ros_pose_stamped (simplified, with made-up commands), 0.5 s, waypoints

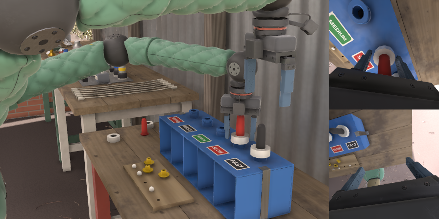R 721 -439 399, 0 0 -100, 0 -100 0, 110. L 850 -146 185, 0 0 -100, 76 -65 0, 63. Base. Camera 237 -1101 611, 35 89 -29, 93 -37 -2
right_pose: {position: {x: 0.7209, y: -0.4392, z: 0.3993}, orientation: {x: -1.000, y: 0.000, z: 0.001, w: 0.001}}
right_gripper: {position: 0.1100}
left_pose: {position: {x: 0.8496, y: -0.1459, z: 0.1851}, orientation: {x: -0.908, y: -0.420, z: -0.002, w: 0.000}}
left_gripper: {position: 0.0628}
base: {forward: 0.0000, left: 0.0000, turn_left: 0.000}

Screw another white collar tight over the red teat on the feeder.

right_pose: {position: {x: 0.7212, y: -0.4393, z: 0.3991}, orientation: {x: -1.000, y: 0.000, z: 0.000, w: 0.001}}
left_pose: {position: {x: 0.8494, y: -0.1459, z: 0.1861}, orientation: {x: -0.794, y: -0.608, z: -0.002, w: -0.001}}
left_gripper: {position: 0.0196}
base: {forward: -0.0001, left: 0.0002, turn_left: 0.000}
